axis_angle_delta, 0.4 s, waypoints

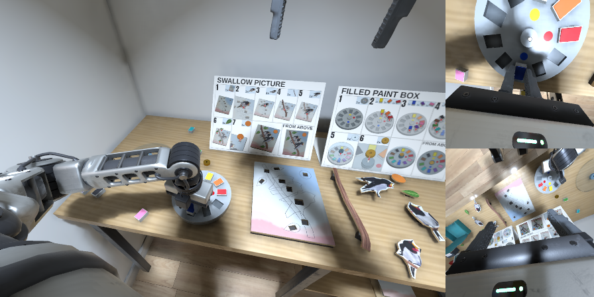R 402 29 475, 0 0 -100, 0 100 0, 110. L 316 228 46, 4 8 -100, 10 -99 -8, 21. Base. Head 25 42. Camera 116 36 510, 67 31 -67, 42 -91 0

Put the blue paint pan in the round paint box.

left position: -0.3 -0.3 -0.6; rotation: -0.90 0.44 0.02 2.2; gripper: 0.0
base: 0.0 0.0 0.0
